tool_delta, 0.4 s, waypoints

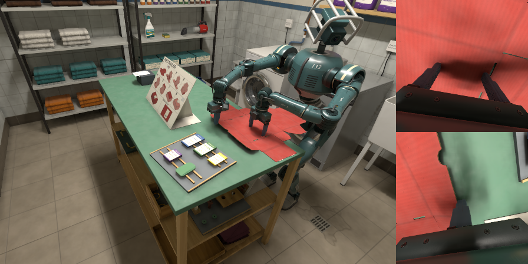R 126 664 1063, -4 100 -3, -87 -4 -49, 0. L 350 682 1030, 0 100 0, 51 0 -86, 90. Base. Camera 697, 2 57 82, 100 -4 0

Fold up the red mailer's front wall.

R499460469515515501500 L499501512500500499501 B500500500
